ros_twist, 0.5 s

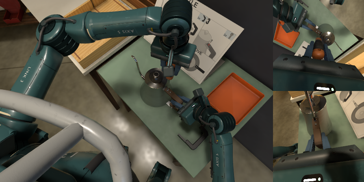R 436 -80 122, 32 72 -61, 92 -40 0, 22. L 458 -30 305, 1 -1 -100, 2 100 -1, 31. Base. Camera 181 -96 782, 32 26 -91, 42 -90 -11

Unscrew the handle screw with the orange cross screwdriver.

right_twist: {linear: {x: 0.000, y: 0.000, z: 0.000}, angular: {x: 0.00, y: 0.00, z: 0.00}}
right_gripper: {position: 0.000}
left_twist: {linear: {x: -0.003, y: 0.003, z: 0.000}, angular: {x: -0.01, y: -0.01, z: 2.19}}
left_gripper: {position: 0.000}
cmd_vel: {linear: {x: 0.000, y: 0.000}, angular: {z: 0.000}}
